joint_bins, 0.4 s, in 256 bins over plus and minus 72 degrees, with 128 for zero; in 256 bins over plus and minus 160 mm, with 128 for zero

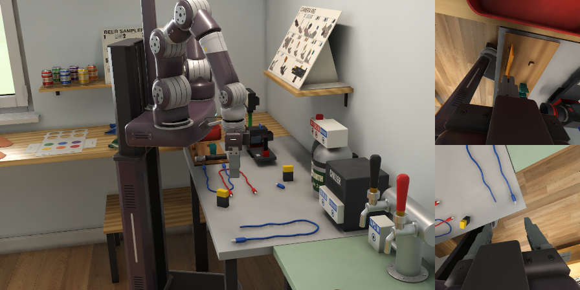R joints 38 -1 44 108 0 29 -45, 291 -366 229, 0 0 -100, 12 -99 0, 71. L joints 112 27 41 97 -1 27 -1, -48 459 119, 7 -20 -98, 94 34 0, 2. Torso joints 738. Base. Camera 526 -1746 766, -19 93 -31, 98 19 -4

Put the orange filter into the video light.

128 128 128 128 128 128 128 193 116 116 124 135 119 136 113 9 128 128 128 128
